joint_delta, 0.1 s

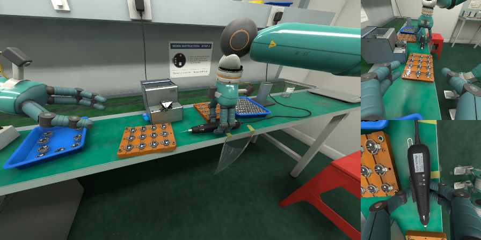R joints 55 60 -36 117 -121 95 63, 453 -244 19, 8 -1 -100, -99 11 -8, 31, tips 0 -25 145, 12 23 146, -12 23 146. L joints 60 65 -45 100 -49 49 -167, 476 85 112, -4 -91 -42, -100 4 1, 84, tips 0 51 145, 12 -49 146, -12 -50 146. Torso joints 376. Base. Head -18 31. Camera 179 -28 240, 81 -27 -52, -31 -95 0

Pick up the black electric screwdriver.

R500500501501500500500485t500516495i500488497m500486496 L500500500500500500500499t500500499i500500500m500500500 E501500
